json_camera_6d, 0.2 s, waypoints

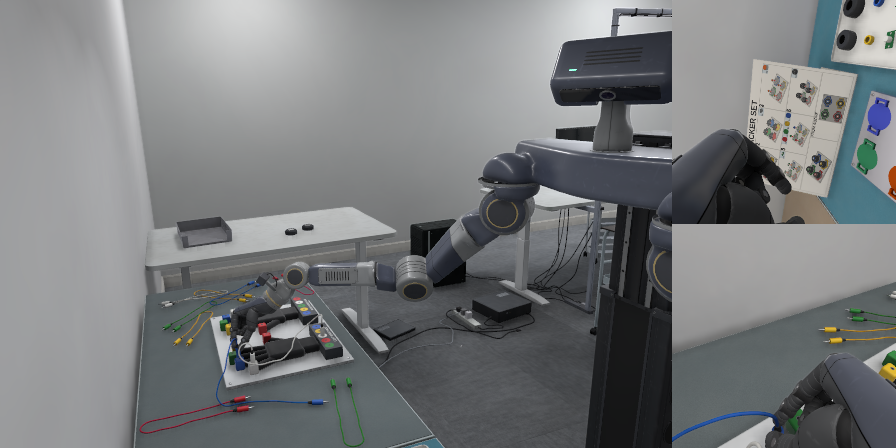R -254 312 1269, -25 94 -23, -86 -10 51, 0, tips 15 37 125, 16 57 126, 7 43 74, -10 40 66, -21 39 60. L 374 260 431, 5 90 -43, 100 -5 1, 12, tips 15 -28 124, 15 -66 126, 7 -43 74, -10 -40 66, -21 -39 60. Base. Camera 1451, -4 -97 -25
{"right": {"position": [-0.254, 0.312, 1.269], "rotation": [-0.456, -0.323, -0.829, -0.855, -0.097, 0.509], "gripper": 0.000, "thumb": [0.015, 0.037, 0.125], "index": [0.016, 0.057, 0.126], "middle": [0.007, 0.043, 0.074], "ring": [-0.010, 0.040, 0.066], "little": [-0.021, 0.039, 0.060]}, "left": {"position": [0.374, 0.260, 0.431], "rotation": [0.009, 0.429, 0.903, 0.999, -0.045, 0.011], "gripper": 0.012, "thumb": [0.015, -0.028, 0.124], "index": [0.015, -0.066, 0.126], "middle": [0.007, -0.043, 0.074], "ring": [-0.010, -0.040, 0.066], "little": [-0.021, -0.039, 0.060]}, "base": [0.000, 0.000, 0.000]}

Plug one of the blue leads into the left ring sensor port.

{"right": {"position": [-0.254, 0.312, 1.269], "rotation": [-0.459, -0.321, -0.828, -0.855, -0.092, 0.510], "gripper": 0.000, "thumb": [0.016, 0.051, 0.121], "index": [0.018, 0.043, 0.122], "middle": [0.007, 0.043, 0.069], "ring": [-0.010, 0.040, 0.061], "little": [-0.021, 0.040, 0.055]}, "left": {"position": [0.374, 0.260, 0.431], "rotation": [0.009, 0.427, 0.904, 0.999, -0.046, 0.012], "gripper": 0.013, "thumb": [0.014, -0.028, 0.124], "index": [0.016, -0.066, 0.125], "middle": [0.006, -0.043, 0.073], "ring": [-0.010, -0.040, 0.065], "little": [-0.021, -0.039, 0.060]}, "base": [0.000, 0.000, 0.000]}
